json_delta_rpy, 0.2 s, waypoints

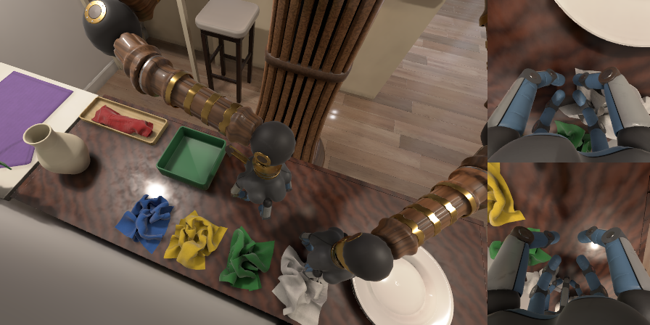R 585 16 109, 0 0 -100, -46 89 0, 53, tips 0 -36 179, 36 0 179, 0 36 179, -36 0 179. L 662 230 18, -11 -5 -99, 38 92 -9, 28, tips 0 24 176, 23 0 176, 0 -24 176, -24 0 176. Base. Camera 818 41 745, -44 -15 -88, -36 93 2

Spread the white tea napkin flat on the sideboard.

{"right": {"position": {"x": 0.1, "y": 0.1, "z": -0.2}, "thumb": {"thumb_x": 0.0, "thumb_y": -0.2, "thumb_z": 0.1}, "index": {"index_x": 0.4, "index_y": 0.0, "index_z": 0.1}, "middle": {"middle_x": 0.0, "middle_y": -0.4, "middle_z": 0.7}, "ring": {"ring_x": 0.0, "ring_y": 0.0, "ring_z": 0.7}}, "left": {"position": {"x": 2.2, "y": -1.3, "z": -0.7}, "grip": 0.16, "thumb": {"thumb_x": 0.0, "thumb_y": 0.6, "thumb_z": 3.7}, "index": {"index_x": 2.0, "index_y": 0.0, "index_z": 2.9}, "middle": {"middle_x": 0.0, "middle_y": -1.5, "middle_z": 3.3}, "ring": {"ring_x": -1.6, "ring_y": 0.0, "ring_z": 3.5}}, "base": {"forward": 0.0, "left": 0.1, "turn_left": 0.0}}
